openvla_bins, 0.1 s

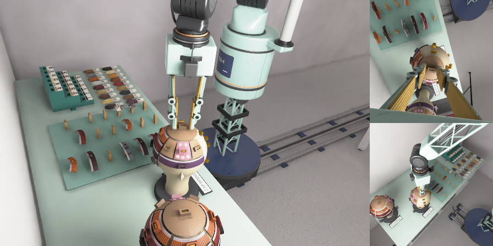R -5 -10 826, -8 80 59, 99 2 10, 38. Camera 788, 8 -80 -59

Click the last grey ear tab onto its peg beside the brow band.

125 122 133 129 119 120 55
